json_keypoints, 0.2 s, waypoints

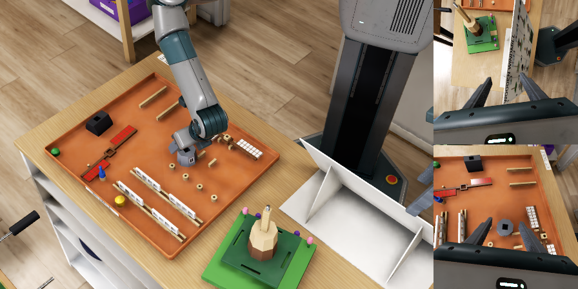R 528 -436 879, -31 -43 -85, -81 58 0, 77. L 660 168 1131, -2 -22 -98, -99 12 0, 80. Base. Camera 1408 9 2042, -60 -24 -77, -38 93 1
{"right": {"points": [565.9, -384.2, 980.5, 567.5, -464.1, 878.8, 488.9, -407.6, 879.2]}, "left": {"points": [663.0, 194.2, 1248.3, 610.2, 173.8, 1131.2, 709.9, 162.2, 1131.3]}, "base": [0.0, 0.0, 0.000]}

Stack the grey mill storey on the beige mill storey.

{"right": {"points": [565.6, -384.0, 969.0, 567.2, -463.9, 867.2, 488.7, -407.4, 867.6]}, "left": {"points": [662.9, 194.4, 1248.3, 610.2, 173.8, 1131.2, 709.9, 162.2, 1131.3]}}
